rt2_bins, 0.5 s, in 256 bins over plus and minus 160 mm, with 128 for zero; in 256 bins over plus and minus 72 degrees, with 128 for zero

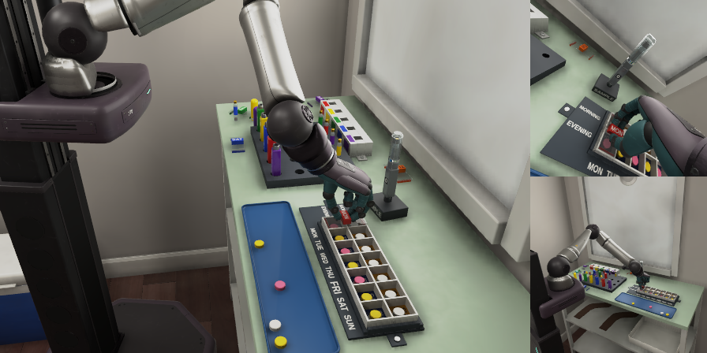R 588 -120 44, 2 0 -100, 98 21 1, 13, tips 15 33 123, 24 60 125, 6 61 124, -10 41 58, -22 41 52. Base. Camera 494 -868 571, -7 86 -51, 100 8 -1

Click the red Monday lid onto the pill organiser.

0 128 128 129 128 128 128 226 128 126 128 128 129 129 128 128 128 128 128 128 128 128 128 128 128 128
